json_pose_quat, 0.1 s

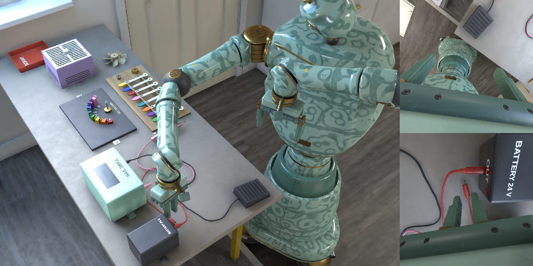R 636 -240 51, 12 7 -99, 98 -18 11, 19. L 347 -37 266, 0 0 -100, 0 -100 0, 110. Base. Camera 1240 245 1188, -59 -37 -72, -52 85 0
{"right": {"position": [0.636, -0.240, 0.051], "rotation": [0.013, 0.764, 0.641, 0.069], "gripper": 0.019}, "left": {"position": [0.347, -0.037, 0.266], "rotation": [0.000, -1.000, -0.001, 0.001], "gripper": 0.110}, "base": [0.000, 0.000, 0.000]}

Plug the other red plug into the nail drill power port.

{"right": {"position": [0.638, -0.237, 0.028], "rotation": [0.014, 0.765, 0.641, 0.069]}}
